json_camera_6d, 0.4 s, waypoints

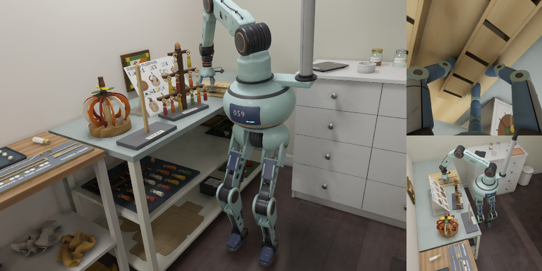R 36 -287 1898, 8 91 40, -53 37 -76, 46, tips 0 -42 146, 19 17 144, -21 16 144. Base. Camera 1283, -7 -91 -40
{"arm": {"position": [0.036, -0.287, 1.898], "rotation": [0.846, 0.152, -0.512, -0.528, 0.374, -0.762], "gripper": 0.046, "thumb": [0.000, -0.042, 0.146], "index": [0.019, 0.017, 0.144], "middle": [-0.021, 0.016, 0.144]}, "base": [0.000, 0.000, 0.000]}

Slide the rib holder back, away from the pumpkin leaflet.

{"arm": {"position": [0.024, -0.298, 1.922], "rotation": [0.899, 0.114, -0.422, -0.431, 0.388, -0.815], "gripper": 0.031, "thumb": [0.000, -0.009, 0.135], "index": [0.014, -0.008, 0.136], "middle": [-0.011, -0.007, 0.135]}, "base": [0.000, 0.000, 0.000]}
